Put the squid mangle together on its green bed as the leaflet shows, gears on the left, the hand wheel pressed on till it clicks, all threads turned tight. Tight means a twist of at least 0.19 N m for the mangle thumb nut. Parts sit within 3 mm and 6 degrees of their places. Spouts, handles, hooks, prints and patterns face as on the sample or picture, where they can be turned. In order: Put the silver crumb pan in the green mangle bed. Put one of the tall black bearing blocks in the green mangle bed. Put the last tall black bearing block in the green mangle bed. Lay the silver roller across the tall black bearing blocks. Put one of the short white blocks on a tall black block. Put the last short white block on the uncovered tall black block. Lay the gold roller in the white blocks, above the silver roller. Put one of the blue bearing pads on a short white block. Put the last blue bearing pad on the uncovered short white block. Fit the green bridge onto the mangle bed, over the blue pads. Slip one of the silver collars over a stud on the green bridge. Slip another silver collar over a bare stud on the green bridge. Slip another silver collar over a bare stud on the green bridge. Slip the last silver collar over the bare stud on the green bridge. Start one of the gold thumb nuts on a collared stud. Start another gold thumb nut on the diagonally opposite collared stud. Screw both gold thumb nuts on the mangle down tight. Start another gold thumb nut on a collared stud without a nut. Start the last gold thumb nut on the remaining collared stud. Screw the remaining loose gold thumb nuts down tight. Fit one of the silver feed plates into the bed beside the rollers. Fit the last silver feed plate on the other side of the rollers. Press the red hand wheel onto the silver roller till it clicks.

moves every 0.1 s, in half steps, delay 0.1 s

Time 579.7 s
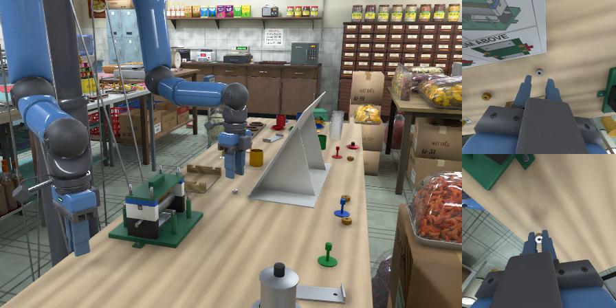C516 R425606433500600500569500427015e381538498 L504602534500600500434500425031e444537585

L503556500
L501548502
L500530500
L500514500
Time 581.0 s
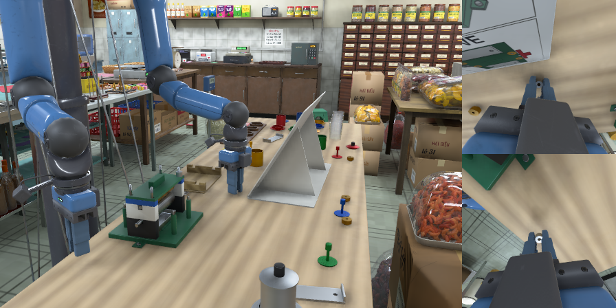C516 R425606433500600500569500427015e381538498 L505614534500600500434500425014e445537584

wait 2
R502488513 L500486500
R504474532 L497470500
R509460556 L490452497
R511450569 L479440495
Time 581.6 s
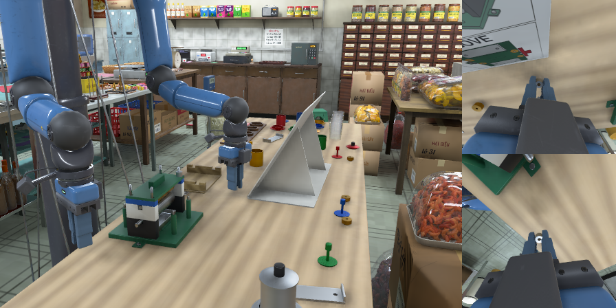C516 R426603437500600500569500427015e379538501 L504610534500600500434500425014e444537585

R510456560 L464436492
R505470541 L453440487
R504486519 L459454488
R502496503 L474472492
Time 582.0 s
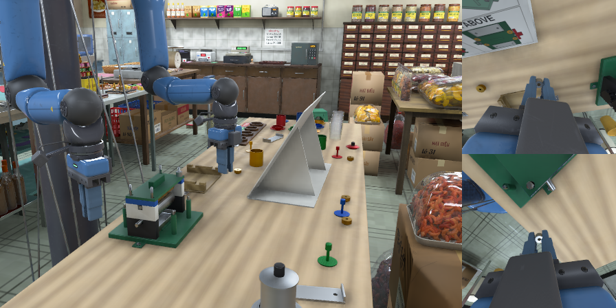C516 R428594449500600499569499427015e373537507 L496596532501600500434501425014e440538588

L489488496
hold
L500500500
hold
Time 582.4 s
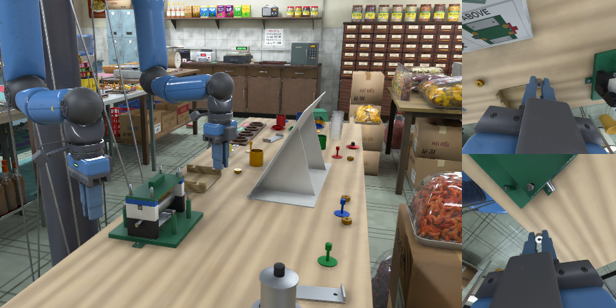C516 R428594448500600500569500427015e373537507 L494594531500600501434500425014e439538589

B500499501
B500494506
R500500500 B500486516
B501476529
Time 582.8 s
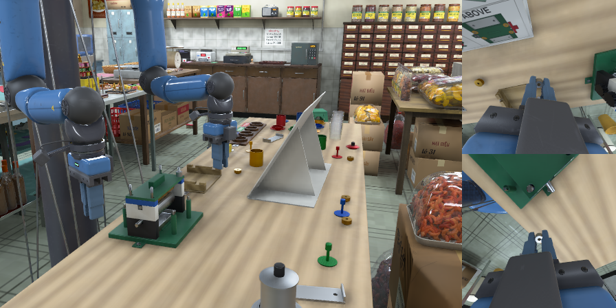C516 R429594448500600499570500428015e373537506 L494594531500600500435500424014e438538588

B501467539
B502459548
B502453555
B503449561
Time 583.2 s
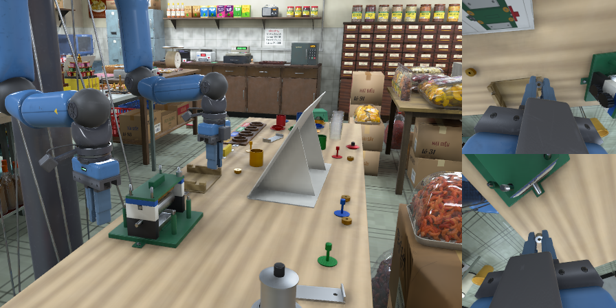C516 R435594440500600500578500438015e372537492 L489594531500600500445500416014e428538581

B503448563
B504448564
B504450562
B503453558
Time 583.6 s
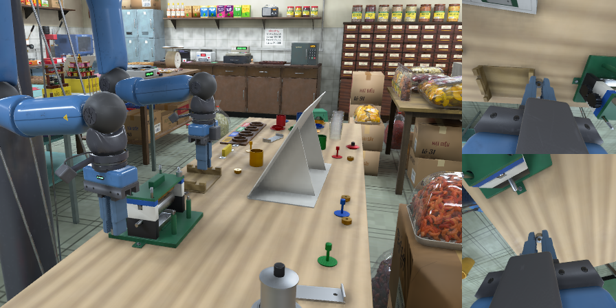C516 R445594431500600500588500452015e375537469 L482594529500600500460500408014e412538567

B502458551
B501465542
B501474533
B500483522
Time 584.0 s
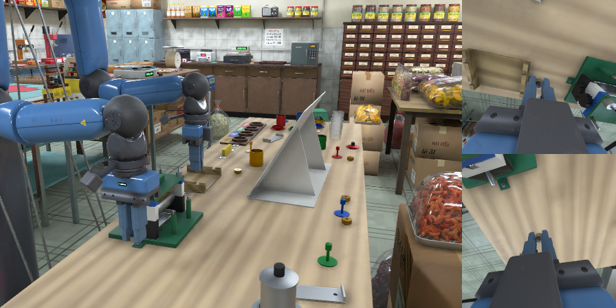C516 R456594423500600500595500467015e380537451 L477594526500600501476501403014e402538554

B500492510
hold
hold
hold
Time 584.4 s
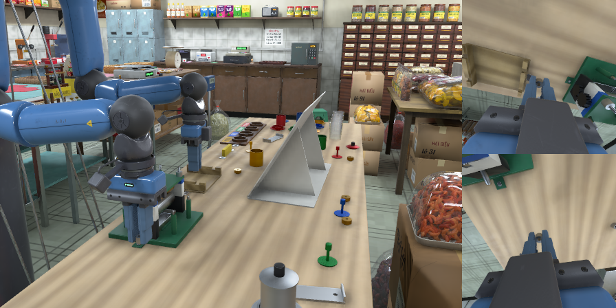C516 R459594423500600500595500470015e382537447 L476594527500600501479500402014e400538550

hold
hold
R500490512500506500500 B500500500
R500478532500514500500
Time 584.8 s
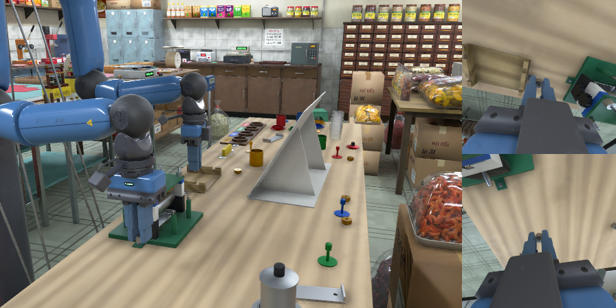C516 R458594423500600500595500469015e382537447 L476594527500600500479500402014e400538550

R497464555500522500500
R497454571500530500500
R498448579502534500500
R498450577502534500500
